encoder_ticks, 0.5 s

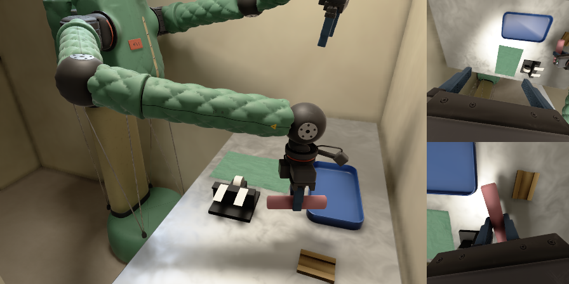R joints 86 45 -96 65 90 -80 -3, 970 -463 116, 1 -1 -100, 41 -91 1, 25. L joints 99 -5 -76 39 89 -115 46, 948 -144 453, -18 8 -98, -1 -100 -8, 110. Torso joints 751. Base. Camera 1059 -1034 579, -42 78 -47, 89 46 -4
3024,2556,958,2793,3067,1140,2011,25,3172,1990,1184,2492,3065,739,2572,110,751,0,0,2048

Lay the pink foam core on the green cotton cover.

3037,2619,954,3032,3047,1129,1907,21,3172,1990,1184,2491,3064,740,2570,110,752,0,0,2048
